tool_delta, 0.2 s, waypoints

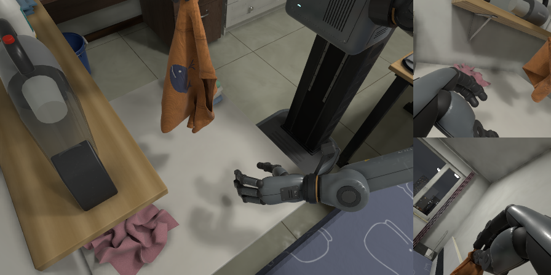R -31 268 501, 39 61 -69, 29 -79 -54, 0, tips 18 42 122, 24 57 124, 6 55 124, -13 51 120. L 110 633 341, -47 56 68, 86 10 50, 51, tips 17 -13 124, 27 -80 125, 6 -81 125, -16 -81 121. Base. Camera 1496, 0 82 57, 100 0 0

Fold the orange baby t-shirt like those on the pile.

R502499497501508494500t501510496i499493497m500497498r500500500 L499497507503508497499t500500500i500500500m500500500r500500500 B500500500
